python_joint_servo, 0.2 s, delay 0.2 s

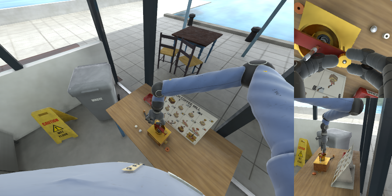R joints 83 13 -111 115 -72 -16 108, 518 71 166, -1 1 -100, 12 99 1, 13, tips 0 -19 157, 15 14 159, -15 18 160. Torso joints 895. Camera 130 19 946, 61 19 -77, 29 -96 0
arm.servo_j([1.443, 0.220, -1.938, 2.011, -1.253, -0.278, 1.887])
arm.gripper.move(0.013)
arm.move_thumb(0.000, -0.019, 0.157)
arm.move_index(0.015, 0.014, 0.159)
arm.move_middle(-0.015, 0.018, 0.160)
torso.move(0.895)

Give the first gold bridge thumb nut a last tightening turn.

arm.servo_j([1.442, 0.221, -1.937, 2.009, -1.251, -0.276, 1.884])
arm.gripper.move(0.027)
arm.move_thumb(0.000, -0.025, 0.158)
arm.move_index(0.015, 0.025, 0.159)
arm.move_middle(-0.015, 0.024, 0.160)
